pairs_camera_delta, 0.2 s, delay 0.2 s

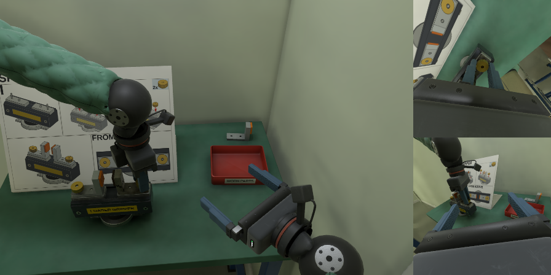R 46 92 598, -64 -46 61, 76 -45 46, 110. L -146 96 715, -2 75 66, 50 58 -64, 26. Camera 1539, 2 -75 -66

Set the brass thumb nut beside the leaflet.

R: position x=+0 y=+0 z=+0 rotation rx=+0.1 ry=+0.1 rz=+0.0 | L: position x=+0 y=-1 z=+0 rotation rx=+0.1 ry=-9.1 rz=-7.9 grip=-26
